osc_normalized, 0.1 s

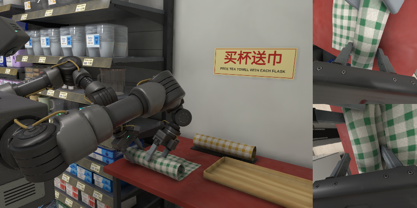R 552 -164 38, -47 28 -83, 87 2 -49, 76. L 544 -74 41, 51 -16 -84, -86 -2 -51, 58. Base. Camera -159 -772 466, 75 63 -20, 65 -76 1

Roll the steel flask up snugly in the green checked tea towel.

[-0.006, -0.007, 0.002, 0.011, -0.196, -0.006, -0.38, -0.002, 0.001, 0.001, -0.002, 0.059, 0.000, 0.13, 0.000, 0.000, 0.000]
